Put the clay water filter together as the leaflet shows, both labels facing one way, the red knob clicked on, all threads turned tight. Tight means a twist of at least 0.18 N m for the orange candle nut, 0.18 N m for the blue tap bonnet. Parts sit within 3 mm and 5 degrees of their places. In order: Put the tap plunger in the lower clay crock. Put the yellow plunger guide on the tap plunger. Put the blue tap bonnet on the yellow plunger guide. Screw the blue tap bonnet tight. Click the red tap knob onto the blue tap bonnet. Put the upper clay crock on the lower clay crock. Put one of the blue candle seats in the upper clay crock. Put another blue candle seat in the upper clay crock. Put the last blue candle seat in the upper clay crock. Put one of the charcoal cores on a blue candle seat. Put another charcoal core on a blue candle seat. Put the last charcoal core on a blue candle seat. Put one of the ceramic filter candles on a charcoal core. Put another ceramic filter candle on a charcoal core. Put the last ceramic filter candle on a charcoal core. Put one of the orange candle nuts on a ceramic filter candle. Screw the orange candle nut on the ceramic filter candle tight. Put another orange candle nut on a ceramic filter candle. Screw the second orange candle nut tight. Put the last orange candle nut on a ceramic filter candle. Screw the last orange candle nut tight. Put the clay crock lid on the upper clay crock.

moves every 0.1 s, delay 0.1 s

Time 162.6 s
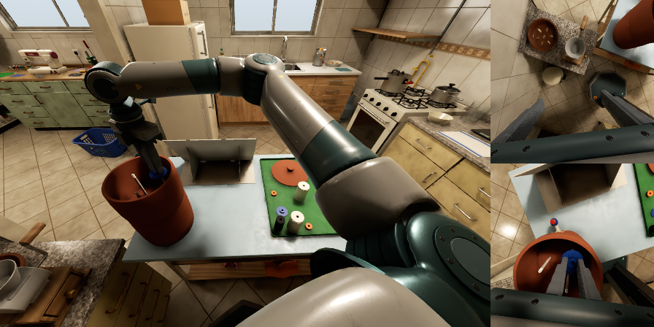C543 R425595344500600500590500457022e508531361 L354548235500600500586500551128e369494152 E469543

hold
hold
R503498500
R503499499
R502501499
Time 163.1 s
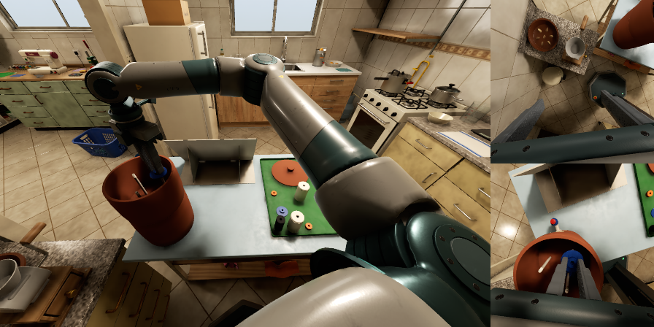C543 R425595344500600500590500457022e509531361 L354549235500600500586500551128e369494152 E469543

R501504499
R501506499
hold
R501504500
hold
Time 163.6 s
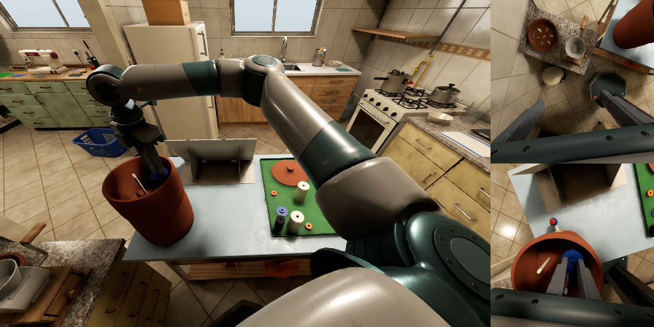C543 R425596344500600500590500457022e508531361 L353549235500600500586500551128e368494152 E469543

hold
hold
R501511500
R501524500
R501540500
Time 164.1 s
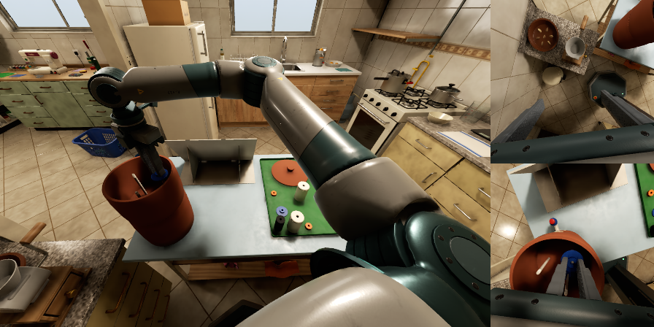C543 R425598344500600500590500457022e508532362 L353549235500600500586500551128e368494152 E469543

R501549499
R501550499
R502546499
R502535499
R502524499
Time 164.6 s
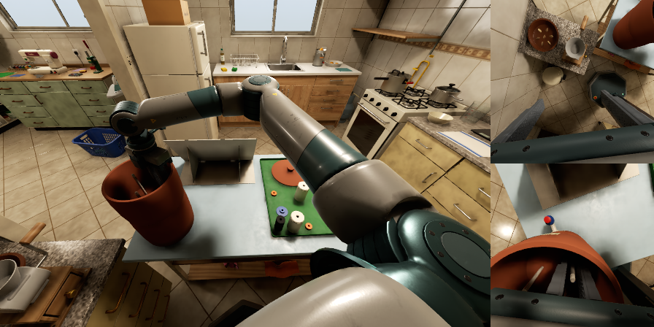C543 R425618344500600500590500457021e508543363 L353549235500600500586500551128e369494152 E469543

hold
R502505499
hold
hold
hold
R502499499500500500515
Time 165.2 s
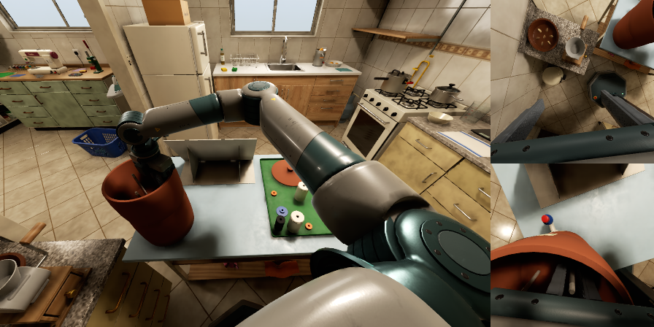C543 R425622344500600500590500457021e508546363 L354549235500600500586500551128e369494152 E469543

hold
hold
R501499500
R501492500
R501480500e500487499
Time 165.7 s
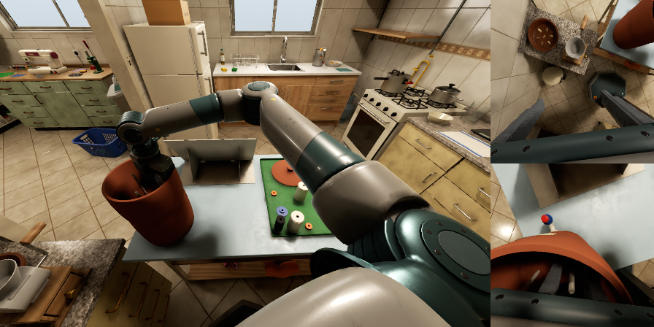C543 R426622344500600500590500457036e508547363 L354549235500600500586500551128e369494152 E469543

R501461500e501475498
R502442500
R502427500
R504417499
R518424500
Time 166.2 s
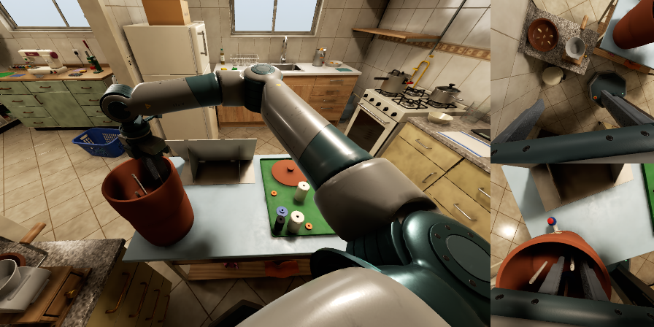C543 R425603344500600500590500457036e509536362 L354549235500600500586500551128e369494152 E469543

R541443501
R565470503
R580494505
R586512505
R586524505
